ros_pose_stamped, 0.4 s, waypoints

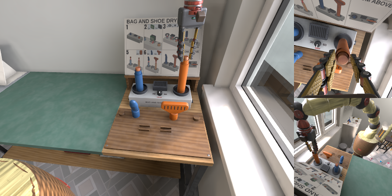R 786 -257 246, 0 0 -100, 54 -84 0, 35. Base. Camera 182 -359 517, 67 34 -66, 42 -91 -5
pose: {position: {x: 0.7855, y: -0.2575, z: 0.2461}, orientation: {x: 0.959, y: 0.283, z: -0.001, w: 0.001}}
gripper: {position: 0.0350}
base: {forward: 0.0000, left: 0.0000, turn_left: 0.000}

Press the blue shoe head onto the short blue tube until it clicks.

pose: {position: {x: 0.7835, y: -0.2551, z: 0.2601}, orientation: {x: 0.960, y: 0.281, z: 0.000, w: 0.002}}
base: {forward: 0.0002, left: 0.0000, turn_left: 0.000}
